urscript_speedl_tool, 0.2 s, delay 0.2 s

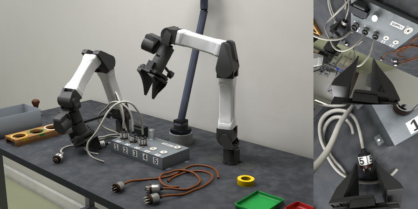R -259 676 1925, 27 94 21, 41 8 -91, 48. L -33 443 1853, -48 84 -25, 73 22 -65, 39. Camera 692, 0 25 97, 100 2 0

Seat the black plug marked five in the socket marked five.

speedl(in_tool([0.011, 0.001, 0.007, 0.00, 0.04, 0.00]), a=5) # right
rq_move(183) # right
speedl(in_tool([0.000, 0.000, 0.000, 0.00, 0.00, 0.00]), a=5) # left
rq_move(124) # left
